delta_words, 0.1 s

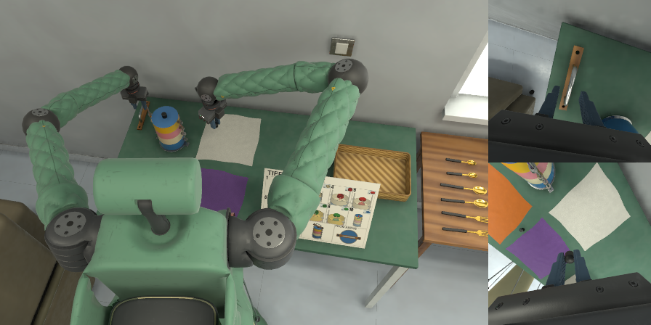R -178 1400 1014, 0 100 0, 62 0 78, 17. L -560 1599 1268, 0 100 0, 99 0 -12, 38. Base. Camera 1672, -4 86 51, 100 5 0

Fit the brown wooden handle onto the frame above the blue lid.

R right 0 close 16 L right 1 down 28 tipaway 0 B500500500
